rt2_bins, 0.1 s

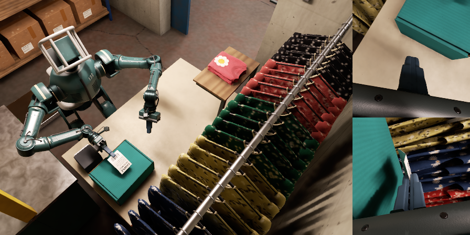R 557 -108 187, 98 16 -15, 15 1 99, 0. L 584 124 226, 35 -39 -85, -88 -44 -16, 0. Base. Camera 1201 -269 1501, -39 38 -84, 66 75 3

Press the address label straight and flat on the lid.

0 129 128 127 128 129 128 247 132 116 126 125 129 131 255 128 128 128
